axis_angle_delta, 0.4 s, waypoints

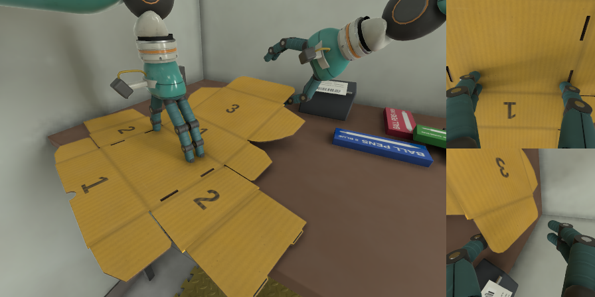R 677 -7 882, 52 66 -54, 33 42 84, 93, tips 0 -57 145, 12 53 147, -12 53 146. L 495 196 796, 0 -1 -100, 56 83 0, 126, tips 0 76 145, 12 -74 147, -12 -74 147. Base. Head 13 34. Camera 189 19 995, 81 19 -56, 23 -97 0

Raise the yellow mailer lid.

right position: -2.1 1.5 6.9; rotation: 0.50 0.79 0.35 0.1; gripper: 9.0; thumb: 0.0 0.2 0.1; index: 0.0 0.0 -0.1
left position: -0.2 0.2 -1.6; rotation: 0.44 0.37 -0.82 1.0; gripper: 11.8; thumb: 0.0 -0.8 0.3; index: 0.0 0.8 0.4; middle: 0.0 0.6 0.3
base: 0.0 0.0 0.0
